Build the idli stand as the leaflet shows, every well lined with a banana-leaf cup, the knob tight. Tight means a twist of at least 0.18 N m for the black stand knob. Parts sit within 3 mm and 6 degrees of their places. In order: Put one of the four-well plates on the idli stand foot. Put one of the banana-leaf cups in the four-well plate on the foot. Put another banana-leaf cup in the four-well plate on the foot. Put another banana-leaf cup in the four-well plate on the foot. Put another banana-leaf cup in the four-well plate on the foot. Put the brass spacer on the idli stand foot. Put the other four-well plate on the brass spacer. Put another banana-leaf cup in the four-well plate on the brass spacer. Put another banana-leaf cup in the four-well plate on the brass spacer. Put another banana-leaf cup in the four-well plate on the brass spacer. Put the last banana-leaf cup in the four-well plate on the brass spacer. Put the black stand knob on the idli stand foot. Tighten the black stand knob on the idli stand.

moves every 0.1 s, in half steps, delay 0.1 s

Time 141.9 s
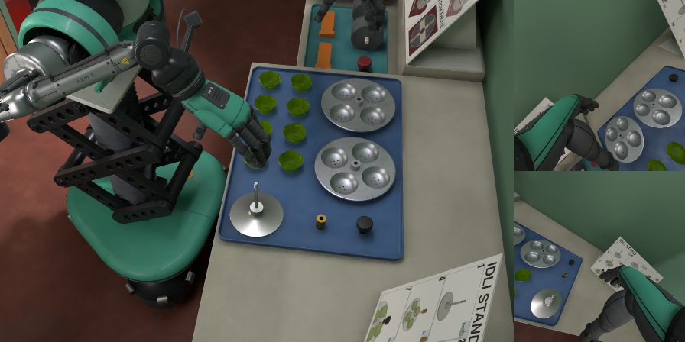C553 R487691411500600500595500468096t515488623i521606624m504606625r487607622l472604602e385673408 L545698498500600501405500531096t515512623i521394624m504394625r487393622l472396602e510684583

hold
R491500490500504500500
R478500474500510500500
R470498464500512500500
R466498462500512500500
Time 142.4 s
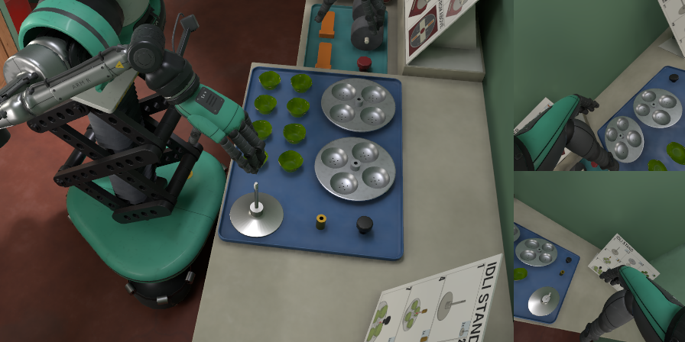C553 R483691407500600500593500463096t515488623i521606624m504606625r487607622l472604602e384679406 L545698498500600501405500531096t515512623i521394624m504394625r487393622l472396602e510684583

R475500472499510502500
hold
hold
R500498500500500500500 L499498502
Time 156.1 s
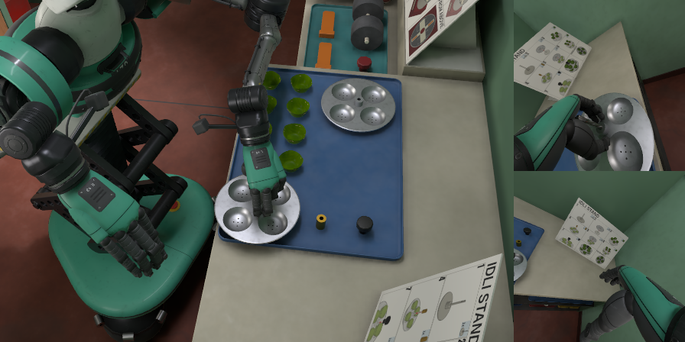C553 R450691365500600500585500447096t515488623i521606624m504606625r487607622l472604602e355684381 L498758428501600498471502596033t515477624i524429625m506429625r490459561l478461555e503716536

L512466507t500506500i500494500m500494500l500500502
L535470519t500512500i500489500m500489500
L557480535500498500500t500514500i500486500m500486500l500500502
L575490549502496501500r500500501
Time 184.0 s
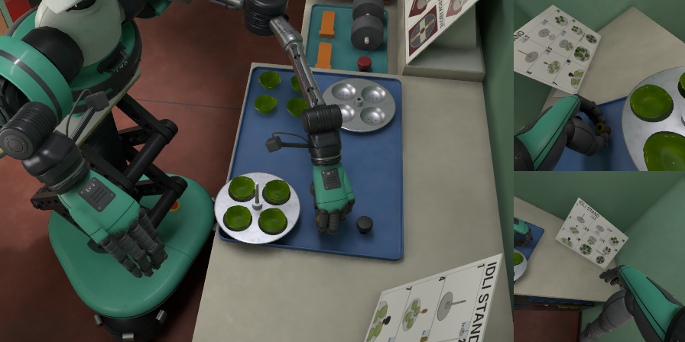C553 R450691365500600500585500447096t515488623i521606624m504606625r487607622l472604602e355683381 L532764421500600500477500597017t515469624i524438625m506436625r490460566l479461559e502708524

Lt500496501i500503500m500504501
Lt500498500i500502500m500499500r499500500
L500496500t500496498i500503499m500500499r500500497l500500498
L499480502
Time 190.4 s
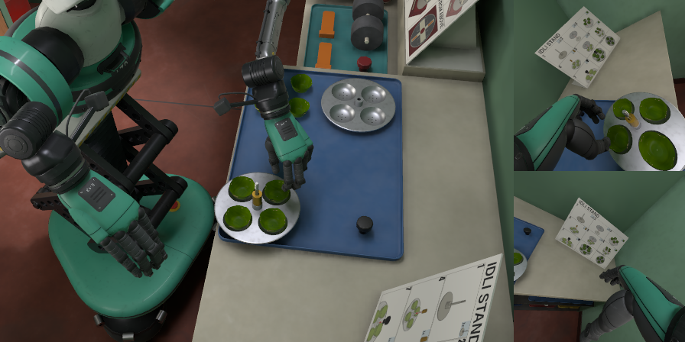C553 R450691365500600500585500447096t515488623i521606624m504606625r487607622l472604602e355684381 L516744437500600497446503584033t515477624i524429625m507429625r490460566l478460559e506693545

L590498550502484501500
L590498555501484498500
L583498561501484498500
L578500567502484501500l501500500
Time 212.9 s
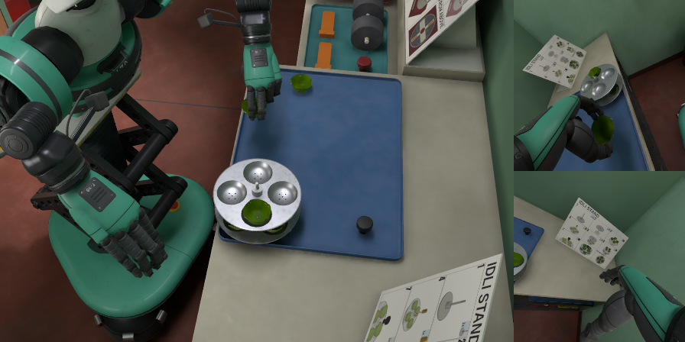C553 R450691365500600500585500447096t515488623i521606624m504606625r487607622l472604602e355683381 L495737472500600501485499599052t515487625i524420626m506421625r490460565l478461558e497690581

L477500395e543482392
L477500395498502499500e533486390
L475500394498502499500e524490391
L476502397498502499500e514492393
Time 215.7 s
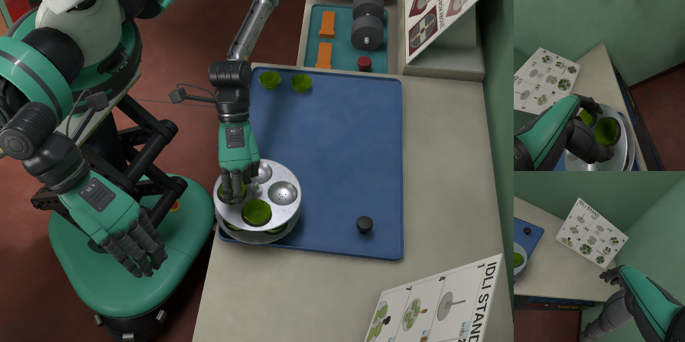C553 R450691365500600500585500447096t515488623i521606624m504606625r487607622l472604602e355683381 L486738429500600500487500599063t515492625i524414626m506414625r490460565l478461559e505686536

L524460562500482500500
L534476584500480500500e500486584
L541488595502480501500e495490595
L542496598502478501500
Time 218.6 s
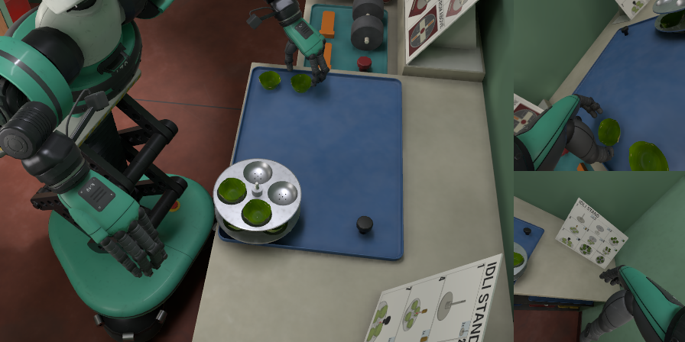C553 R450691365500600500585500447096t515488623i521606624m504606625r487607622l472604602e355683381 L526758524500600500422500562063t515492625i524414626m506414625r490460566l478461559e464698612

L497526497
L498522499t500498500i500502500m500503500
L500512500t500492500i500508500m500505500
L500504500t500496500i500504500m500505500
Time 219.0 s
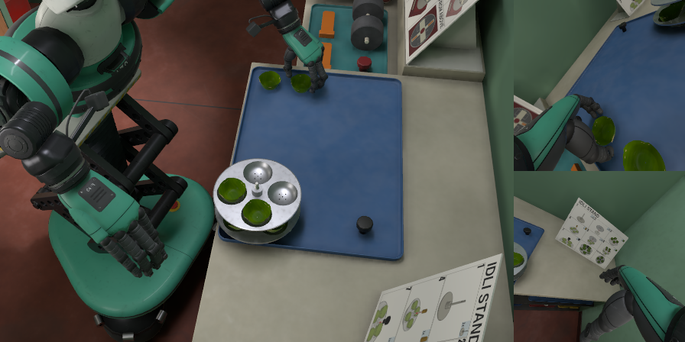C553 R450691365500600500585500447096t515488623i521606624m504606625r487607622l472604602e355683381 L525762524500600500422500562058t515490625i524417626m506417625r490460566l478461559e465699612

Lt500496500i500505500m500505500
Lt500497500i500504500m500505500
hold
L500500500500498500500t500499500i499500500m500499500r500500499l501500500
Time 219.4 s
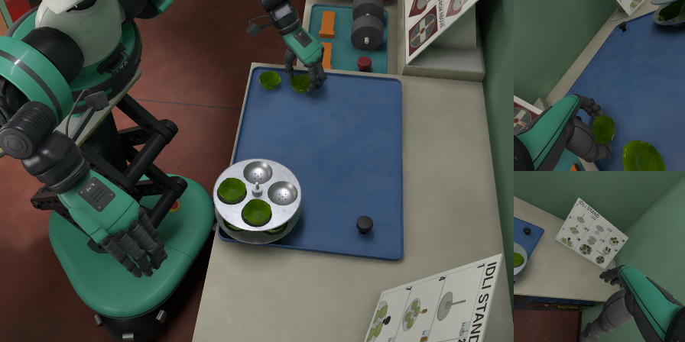C553 R450691365500600500585500447096t515488623i521606624m504606625r487607622l472604602e355683381 L525763524500600500422500562050t515487625i524422626m506422625r490460566l478461559e465699612

Lm500499500
Lr500500498l501500499
L500494500i500501500m500502500
L499480502
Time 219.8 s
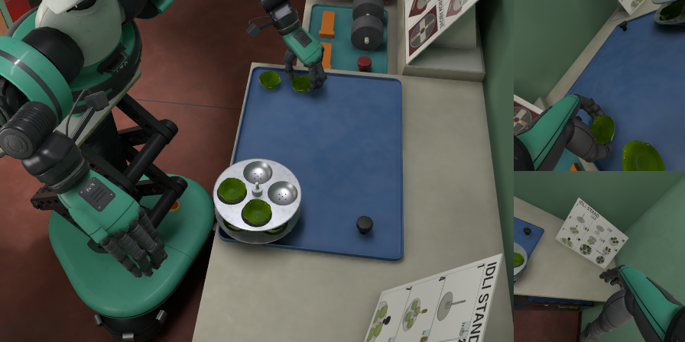C553 R450691365500600500585500447096t515488623i521606624m504606625r487607622l472604602e355683381 L525763524500600500421500562051t515487625i523421626m506421625r490460565l479461559e465699611

L500460500m500501500
L499440497t500498500
L499424493500502500500
L495416476500510500500
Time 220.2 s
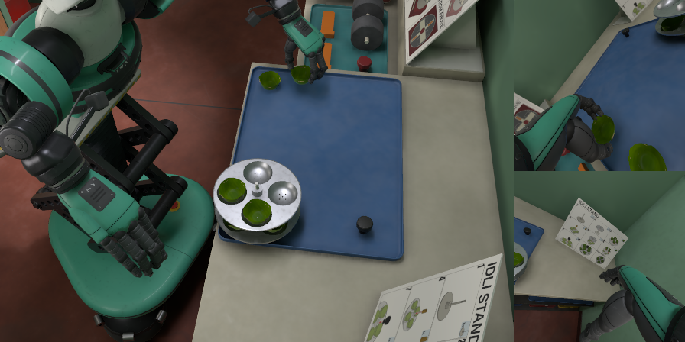C553 R450691365500600500585500447096t515488623i521606624m504606625r487607622l472604602e355683381 L525752523500600500421500562051t515487625i523421626m506421626r490460564l479461558e464698612

L491420453500516500500
L489442428500520500500
L488466410500520500500e573482455
L486486403500520500500e577474445
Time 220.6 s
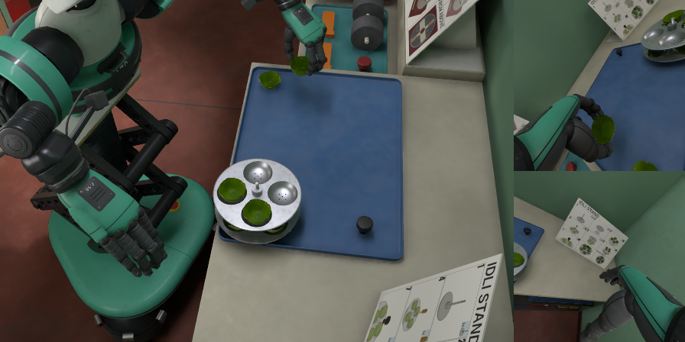C553 R450691365500600500585500447096t515488623i521606624m504606625r487607622l472604602e355683381 L524738511500600500429500571051t515487625i523421626m506421626r490460564l479461558e471696608

L485494401500522500500e572476437
L485500401500522500500e569480429
L484500398499522502500
L483498400498522499500
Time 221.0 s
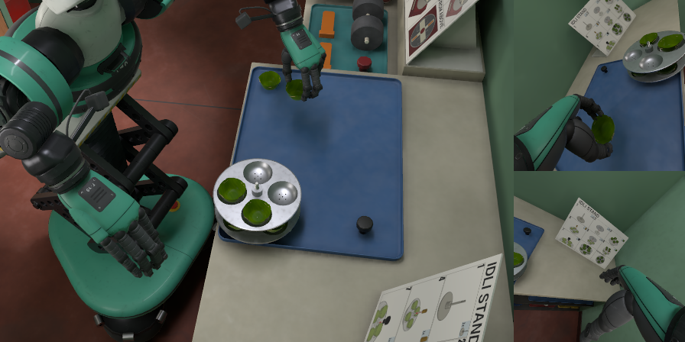C553 R450691365500600500585500447096t515488623i521606624m504606625r487607622l472604602e355683381 L521737489500600501442499581051t515487625i523421626m506421626r490460564l479461558e488691594

L483500400498520499500
L485500401498520499500
L486500399498522499500e538490414
L486500399498522499500e531488409
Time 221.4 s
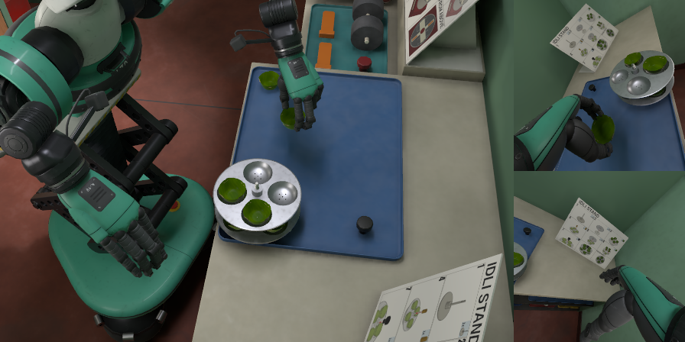C553 R450691365500600500585500447096t515488623i521606624m504606625r487607622l472604602e355683381 L517737464500600500458499591051t515487625i523421626m506421626r490460564l479461558e501688571

L485500401498520499500e524492410
L485498401498520499500
L485498401498522499500
L486504408498520499500
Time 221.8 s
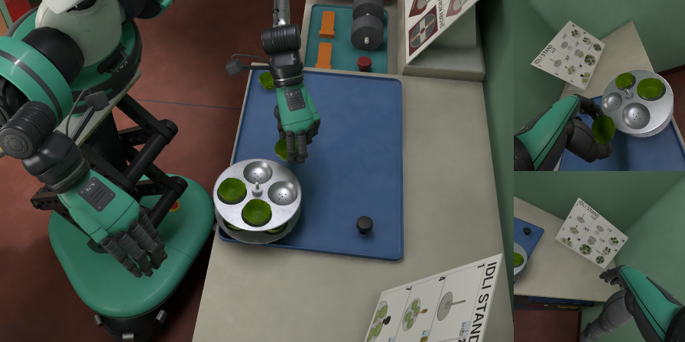C553 R450691365500600500585500447096t515488623i521606624m504606625r487607622l472604602e355683381 L513737442500600501473499596051t515487625i523421626m506421626r490460564l479461558e505687550

L489506417498516499500
L493512439498512499500e497506440
L495516459498508499500
L499510482
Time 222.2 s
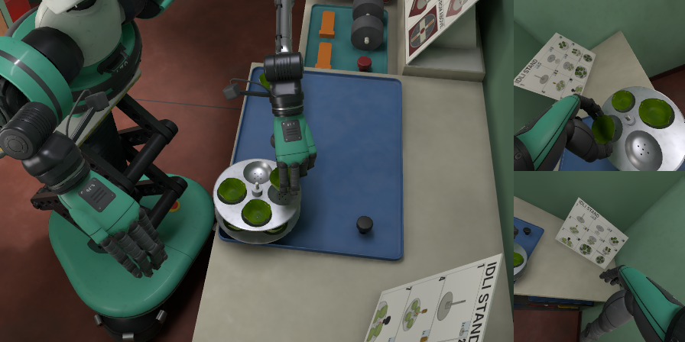C553 R450691365500600500585500447096t515488623i521606624m504606625r487607622l472604602e355683381 L512739429500600501482499598051t515487625i523421626m506421626r490460564l479461558e505689538

hold
hold
hold
L502512501
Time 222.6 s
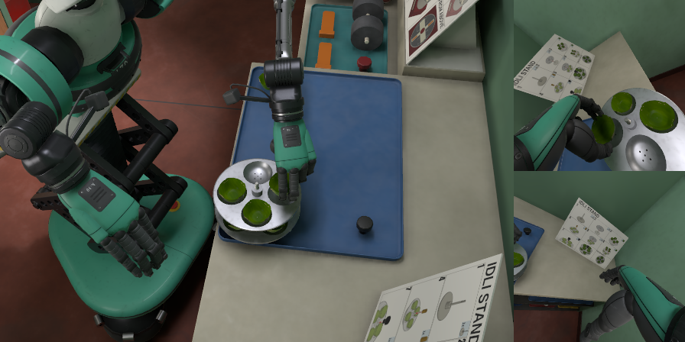C553 R450691365500600500585500447096t515488623i521606624m504606625r487607622l472604602e355683381 L511740427500600500483500598051t515487625i523421626m506421626r490460564l479461558e505689536

L501526503
L501526503
L502518501t500499500
L502512501
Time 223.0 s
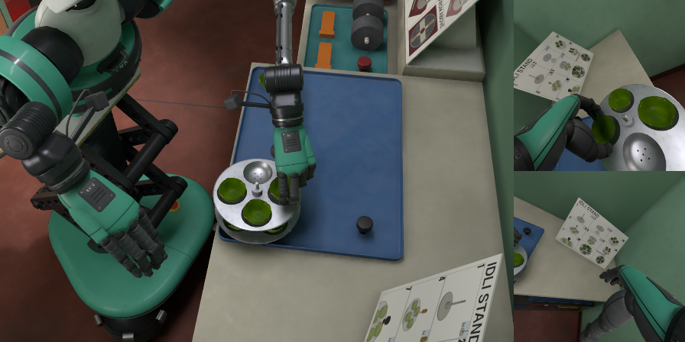C553 R450691365500600500585500447096t515488623i521606624m504606625r487607622l472604602e355683381 L512745428500600500483500598051t515487625i523421626m506421626r490460564l479461558e505692536

Lt500501500i500499500m500499500
Lt500502500i500498500m500498500
Lt500502500i500497500m500497500
Lt500503500i500496500m500497500
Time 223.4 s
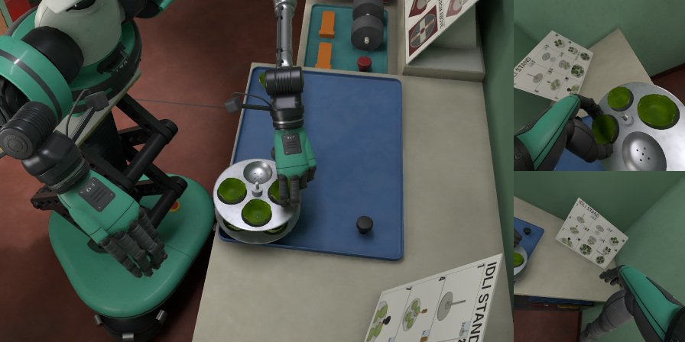C553 R450691365500600500585500447096t515488623i521606624m504606625r487607622l472604602e355683381 L512746428500600500483500598054t515488625i524419626m506419626r490460564l479461558e505692536

Lt500504500i500495500m500495500r500500501l500500501
hold
L500496500
L499482502
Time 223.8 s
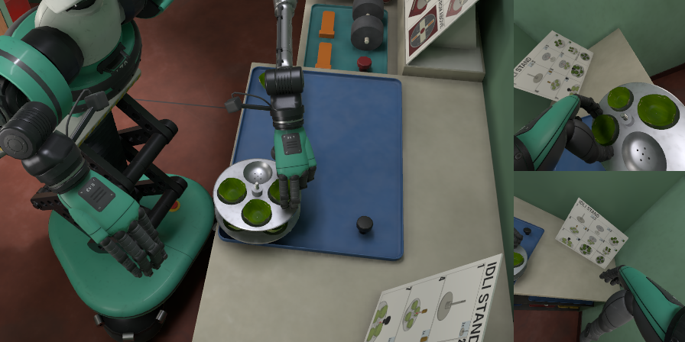C553 R450691365500600500585500447096t515488623i521606624m504606625r487607622l472604602e355683381 L512745428500600500483500598062t514492625i524415626m506415625r490460565l479461559e505692536

L497468507m500499500r500500501
L497468529
L496476557500498500500e503484555
L496486583e501486581
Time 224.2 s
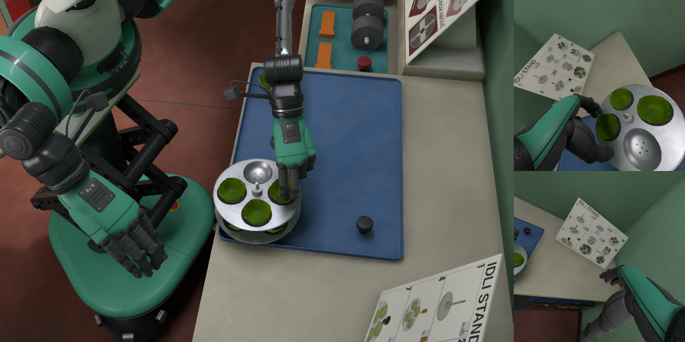C553 R450691365500600500585500447096t515488623i521606624m504606625r487607622l472604602e355683381 L511739434500600500482500598063t515492625i524414626m506414625r490460566l479461559e506689542

L496496598500498500500e496496598
L496500604e489506604
L495500606501498503500e480504604
L492502607501496503500
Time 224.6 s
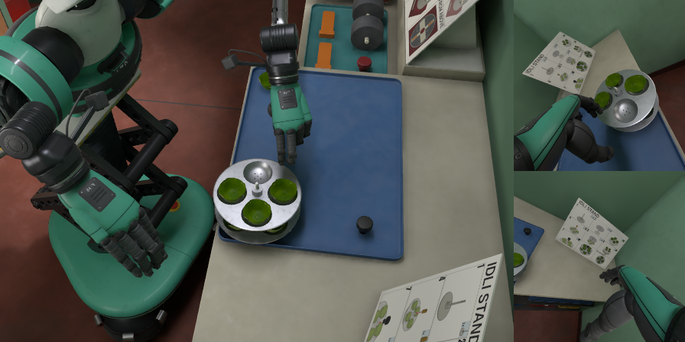C553 R450691365500600500585500447096t515488623i521606624m504606625r487607622l472604602e355683381 L511739453501600499481501598063t515492625i524414626m506414625r490460566l479461559e505689559

L492500607
L493500605502498501500
L495502606502498501500
L495502606502498501500
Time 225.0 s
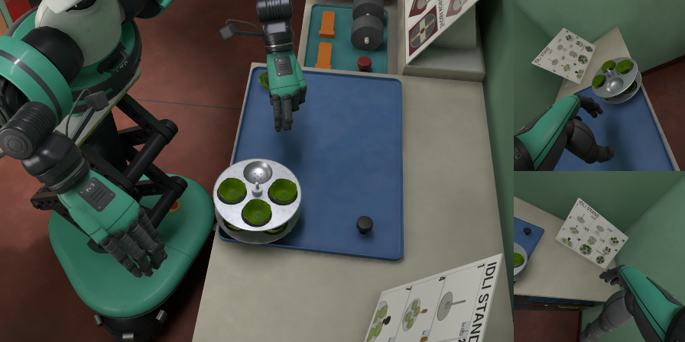C553 R450691365500600500585500447096t515488623i521606624m504606625r487607622l472604602e355683381 L509739479501600499478501598063t515492625i524414626m506414625r490460566l479461559e493692587

L495500606502498501500
L495500606502498501500
L494500608501498503500
L494500608501498503500
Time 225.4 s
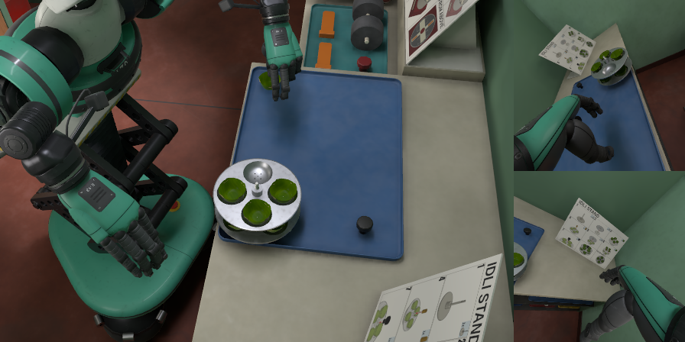C553 R450691365500600500585500447096t515488623i521606624m504606625r487607622l472604602e355683381 L508739499501600499476501597063t515492625i524414626m506414625r490460566l479461559e481695601

L494504604502498501500
L495516600502498501500e405518547
L497532590502498501500e412522535
L498556558501498503500e442514519
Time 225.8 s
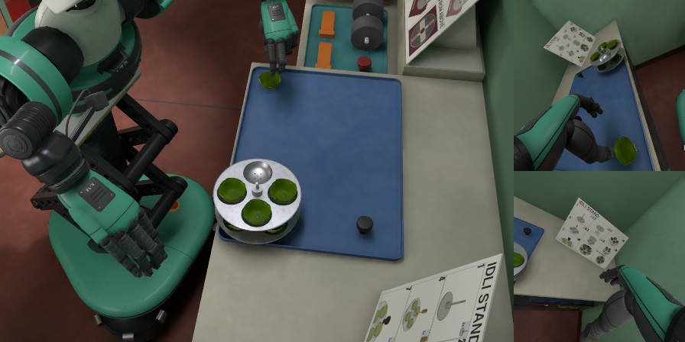C553 R450691365500600500585500447096t515488623i521606624m504606625r487607622l472604602e355683381 L507741521501600499474501597063t515492625i524414626m506414625r490460566l479461559e459698614

L498574525501498503500e475504507
L501570507
L501550503
L500524500
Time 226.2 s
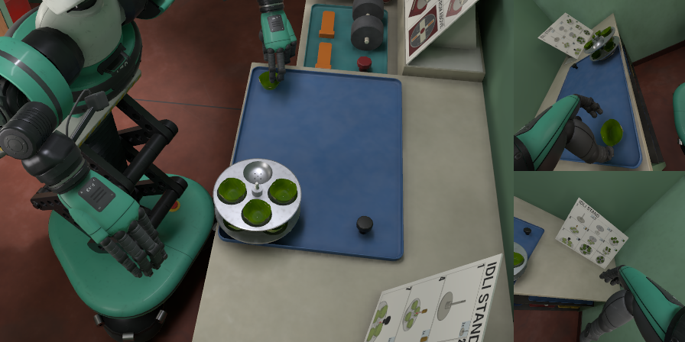C553 R450691365500600500585500447096t515488623i521606624m504606625r487607622l472604602e355684381 L506756527499600500474500596063t515492625i524414626m506414625r490460566l479461559e452700617

hold
hold
hold
L498512499
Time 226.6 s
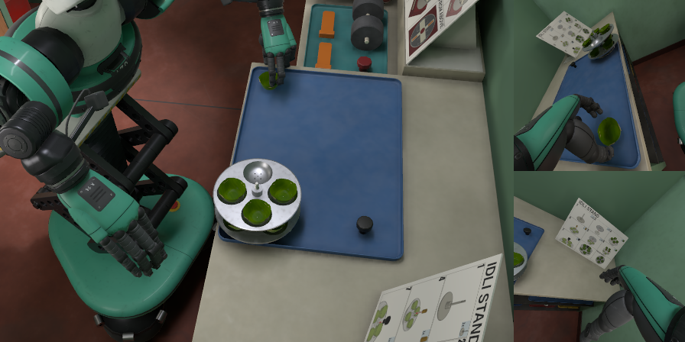C553 R450691365500600500585500447096t515488623i521606624m504606625r487607622l472604602e355683381 L506757527500600500474500596063t515492625i524414626m506414625r490460566l479461559e452700616

L496524500
L496526500
L498520499t500499500i500501500m500503500
L500512500t500493500i500507500m500505500
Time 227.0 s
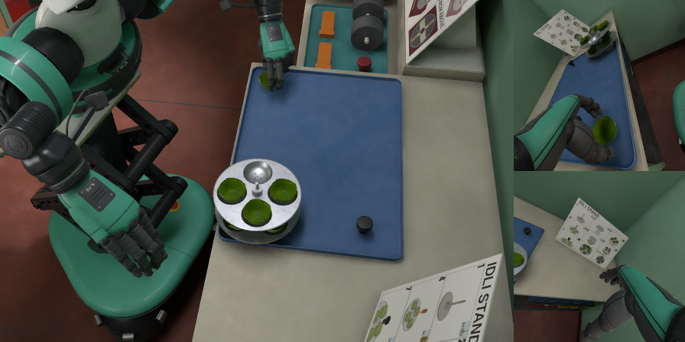C553 R450691365500600500585500447096t515488623i521606624m504606625r487607622l472604602e355683381 L506762527500600500474500596063t515492625i524415626m506414625r490460566l479461559e452699616

L500506500t500491500i500509500m500505500
Lt500497500i500504500m500505500
Lt500501500m500501500
Lt500500499i500501500m500502500r500499499
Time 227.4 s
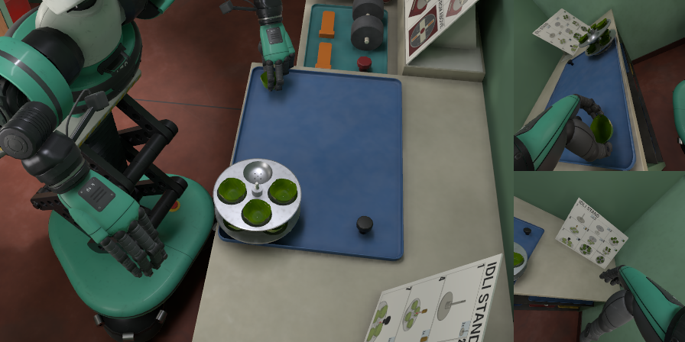C553 R450691365500600500585500447096t515488623i521606624m504606625r487607622l472604602e355683381 L506763527500600500474500596051t515487625i524421626m506420626r490460566l479461559e452699616

Ll500500499
L500496500m500503500l500500501
L500482500t500498500i500502499m500501499
L498462499l500499500
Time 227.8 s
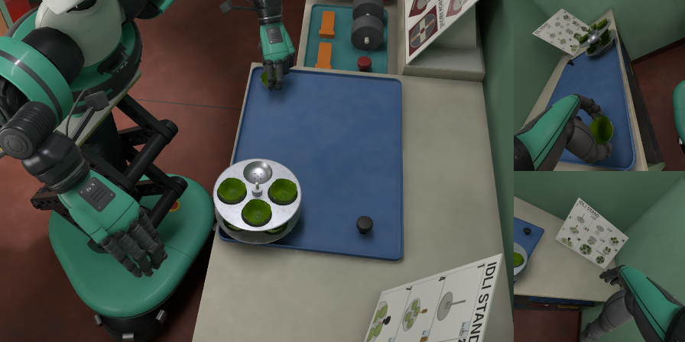C553 R450691365500600500585500447096t515488623i521606624m504606625r487607622l472604602e355684381 L506762527500600500474500596050t515487624i524422626m506421626r491459565l479461559e452699616

L499440497l500500499
L500424494500498500500m500501500r500500499
L504418476500488500500l500500499
L507422451502478501500
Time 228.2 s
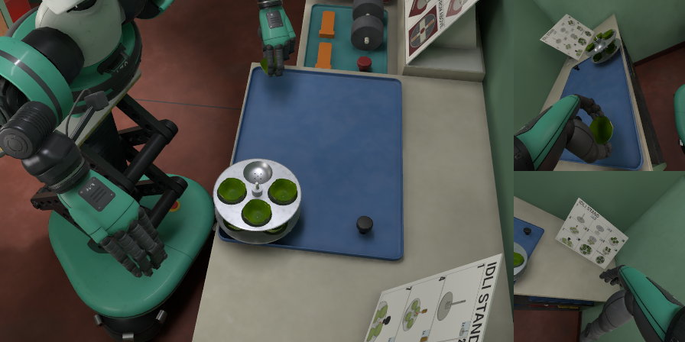C553 R450691365500600500585500447096t515488623i521606624m504606625r487607622l472604602e355683381 L506748525500600500472500596049t515486624i524423625m506421625r491459565l479461559e451699617

L511442427502472501500
L514466408500470500500
L516486400500470500500
L513496397500470500500e607482430
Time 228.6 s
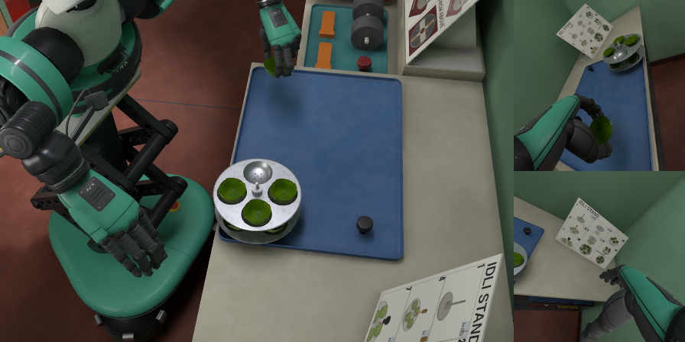C553 R450691365500600500585500447096t515488623i521606624m504606625r487607622l472604602e355683381 L509737508500600500452500588049t515486624i524423625m506421625r491459564l478461558e467697611

L506500396498470499500e600476416
L502500397499470497500
L497502397501470498500
L491500397500470500500
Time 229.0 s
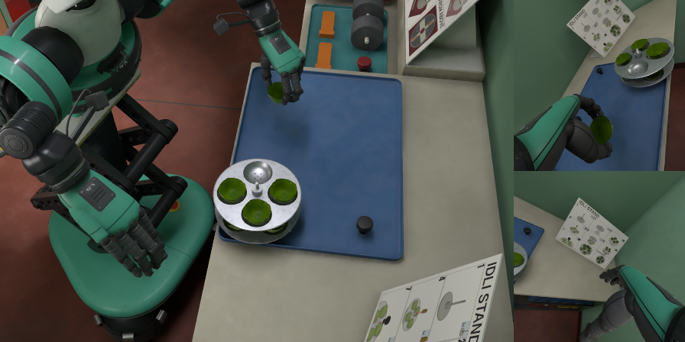C553 R450691365500600500585500447096t515488623i521606624m504606625r487607622l472604602e355683381 L510737486500600500434500575049t515486624i524423625m506421625r491459564l478461558e489692593

L482502397500468500500e562476376
L477502399501468498500
L470500401501470498500
L466502404498470499500
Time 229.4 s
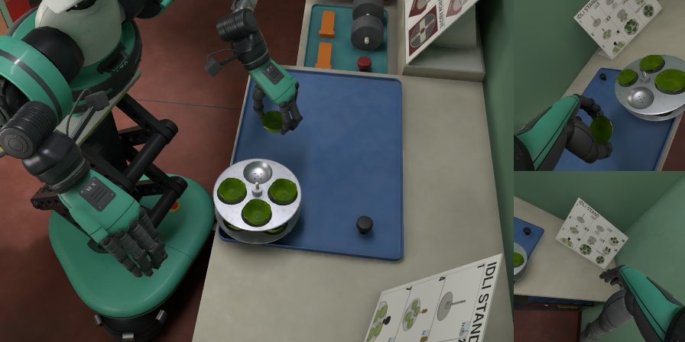C553 R450691365500600500585500447096t515488623i521606624m504606625r487607622l472604602e355683381 L506737463500600501418499558049t515486624i524423625m506421625r491459564l478461558e503688566

L469502409498472499500e507490375
L469506418500476500500e496490386
L476512438501482498500
L485516459499488497500
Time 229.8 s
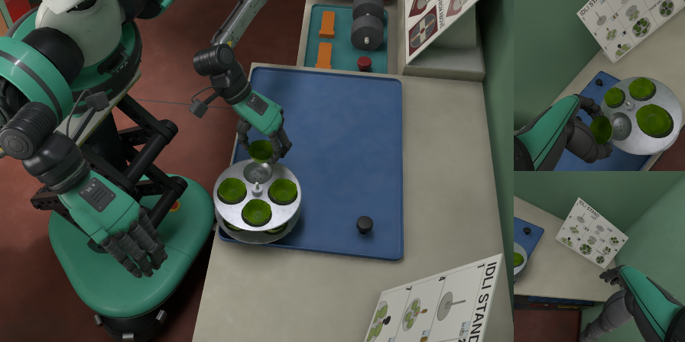C553 R450691365500600500585500447096t515488623i521606624m504606625r487607622l472604602e355683381 L499738444499600500409499541049t515486624i524423625m506421625r491459564l478461558e505686538

L491510479
hold
hold
hold
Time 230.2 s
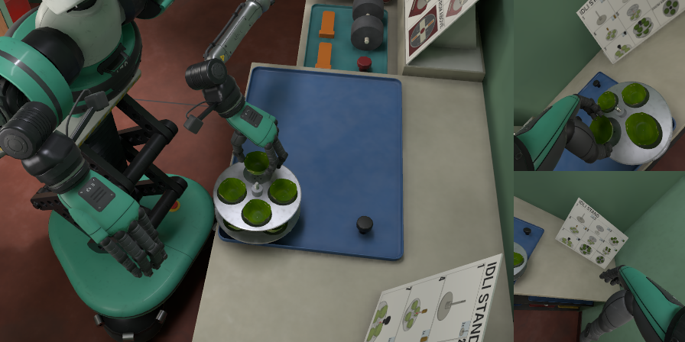C553 R450691365500600500585500447096t515488623i521606624m504606625r487607622l472604602e355683381 L498740440500600500407500537049t515486624i524423625m506421625r491459564l478461558e504687530

L500512500
L501522498
L501522498
L501516498
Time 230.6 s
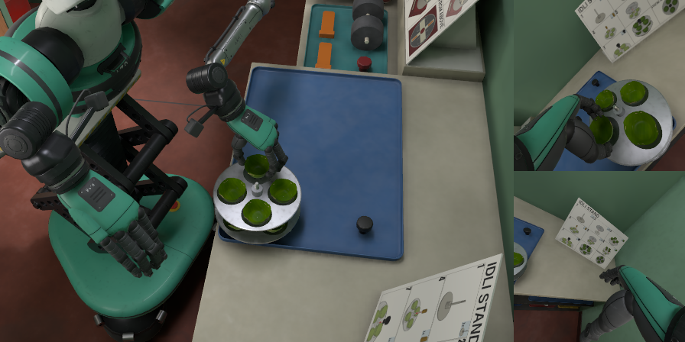C553 R450691365500600500585500447096t515488623i521606624m504606625r487607622l472604602e355683381 L498743440500600500407500537049t515486624i524423625m506421625r491459564l478461558e504688530

L502508501t500499500
L500504500t500501500i500499500m500499500
Lt500502500i500498500m500498500
Lt500502500i500497500m500497500
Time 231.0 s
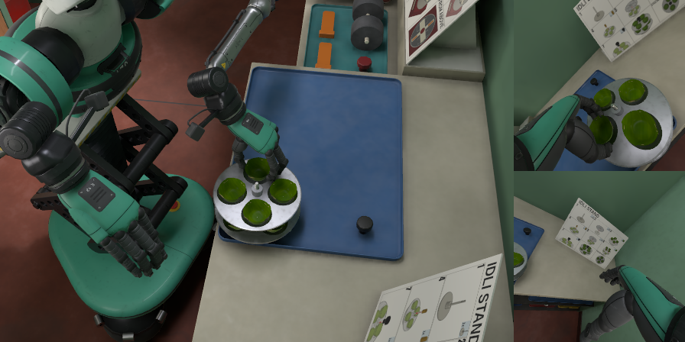C553 R450691365500600500585500447096t515488623i521606624m504606625r487607622l472604602e355683381 L498745440500600500407500538051t515487624i524422625m506420625r491459564l478461558e504689530

Lt500503500i500497500m500497500
Lt500505500i500494500m500495500r500500501l500500501
hold
Lt501502500i500496500
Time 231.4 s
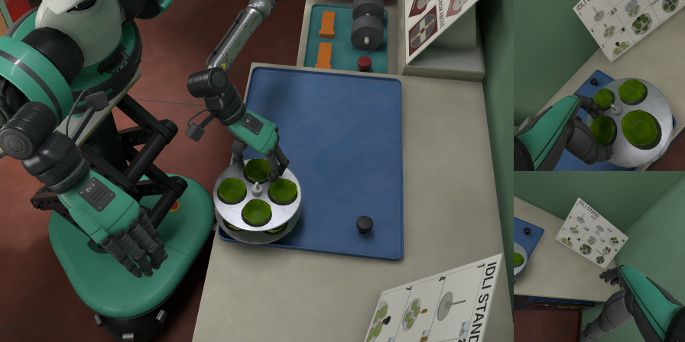C553 R450691365500600500585500447096t515488623i521606624m504606625r487607622l472604602e355683381 L498745440500600500407500538061t514492624i524416625m506415625r491459565l478461559e504689530

L500496500
L500482500r500500501
L507468499500502500500t500495500i500504500m500503500
L530468491500510500500t500494500i500506500m500505500
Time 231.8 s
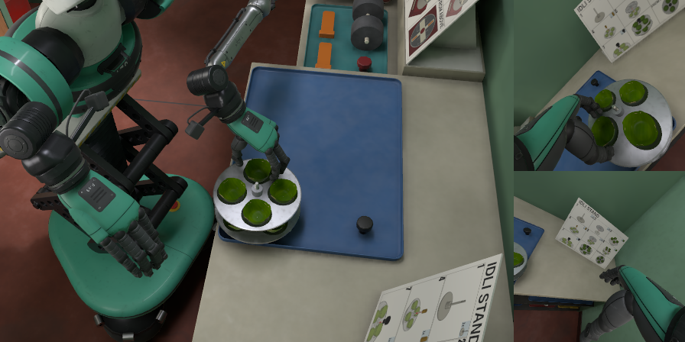C553 R450691365500600500585500447096t515488623i521606624m504606625r487607622l472604602e355683381 L498743440500600500407500538062t515492624i524415625m506415625r491459566l478461559e504689530

L554476479500518500500e501490513
L576486469499524502500t500495500i500505500m500505500e502496512
L592492462499530502500t500496500i500504500m500505500e502506505
L599500461500532500500t499500500i500500501m500500501e502516496
